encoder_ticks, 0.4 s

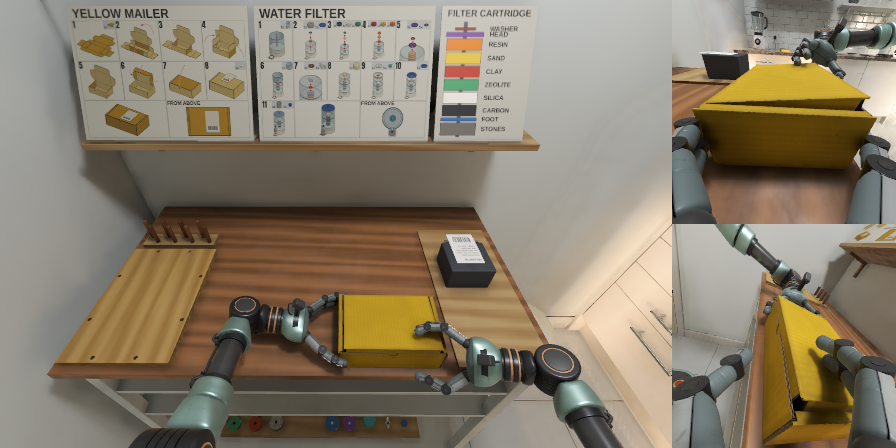R joints -8 29 92 105 -73 -31, 430 -184 937, 25 93 -25, 88 -11 46, 73, tips 0 -44 145, 12 43 146, -12 51 146. L joints 21 -3 54 77 -87 -14, 510 -19 902, -2 -98 -19, -100 2 0, 126, tips 0 83 140, 12 -82 140, -12 -82 141. Torso joints 793. Base. Head 0 41. Camera 137 -1 1563, 75 0 -66, 0 -100 0
1952,2377,3095,3247,1220,1697,73,0,-44,145,12,43,146,-12,51,146,2292,2016,2661,2923,1062,1884,126,0,83,140,12,-82,140,-12,-82,141,793,0,0,2048,2048,2518

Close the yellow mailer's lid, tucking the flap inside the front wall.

1958,2364,3070,3236,1210,1680,58,0,-44,145,12,43,146,-12,41,146,2293,2015,2660,2923,1063,1884,126,0,59,148,12,-60,148,-12,-63,148,793,0,0,2048,2048,2518
